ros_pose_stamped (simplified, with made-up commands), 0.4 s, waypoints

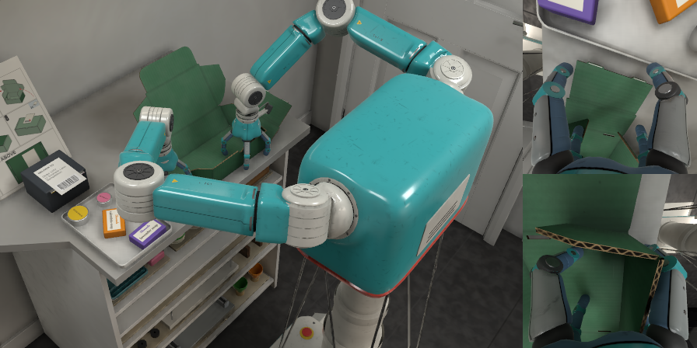R 456 -46 13, 2 1 -100, -68 73 -1, 97, tips 0 -54 123, 57 0 123, 0 56 123, -55 0 123. L 511 214 43, 3 -2 -100, 46 89 0, 126, tips 0 70 123, 70 0 123, 0 -71 123, -69 0 123. Base. Camera -356 917 1164, 44 -56 -70, -77 -64 3
right_pose: {position: {x: 0.4563, y: -0.0456, z: 0.0132}, orientation: {x: -0.368, y: 0.930, z: -0.001, w: 0.011}}
right_gripper: {position: 0.0969}
right_thumb: {thumb_x: 0.0000, thumb_y: -0.0544, thumb_z: 0.1228}
right_index: {index_x: 0.0567, index_y: 0.0000, index_z: 0.1234}
right_middle: {middle_x: 0.0000, middle_y: 0.0559, middle_z: 0.1235}
right_ring: {ring_x: -0.0546, ring_y: 0.0000, ring_z: 0.1226}
left_pose: {position: {x: 0.5111, y: 0.2136, z: 0.0426}, orientation: {x: 0.237, y: 0.971, z: -0.004, w: 0.015}}
left_gripper: {position: 0.1261}
left_thumb: {thumb_x: 0.0000, thumb_y: 0.0696, thumb_z: 0.1231}
left_index: {index_x: 0.0697, index_y: 0.0000, index_z: 0.1231}
left_middle: {middle_x: 0.0000, middle_y: -0.0715, middle_z: 0.1229}
left_ring: {ring_x: -0.0694, ring_y: 0.0000, ring_z: 0.1233}
base: {forward: 0.0000, left: 0.0000, turn_left: 0.000}

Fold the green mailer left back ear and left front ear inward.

right_pose: {position: {x: 0.4558, y: -0.0481, z: 0.0031}, orientation: {x: -0.368, y: 0.930, z: 0.001, w: -0.003}}
right_gripper: {position: 0.0973}
right_thumb: {thumb_x: 0.0000, thumb_y: -0.0552, thumb_z: 0.1230}
right_index: {index_x: 0.0569, index_y: 0.0000, index_z: 0.1235}
right_middle: {middle_x: 0.0000, middle_y: 0.0562, middle_z: 0.1236}
right_ring: {ring_x: -0.0554, ring_y: 0.0000, ring_z: 0.1236}
left_pose: {position: {x: 0.5262, y: 0.2017, z: 0.0404}, orientation: {x: 0.395, y: 0.919, z: -0.002, w: 0.001}}
left_gripper: {position: 0.1259}
left_thumb: {thumb_x: 0.0000, thumb_y: 0.0727, thumb_z: 0.1231}
left_index: {index_x: 0.0728, index_y: 0.0000, index_z: 0.1231}
left_middle: {middle_x: 0.0000, middle_y: -0.0730, middle_z: 0.1229}
left_ring: {ring_x: -0.0727, ring_y: 0.0000, ring_z: 0.1233}
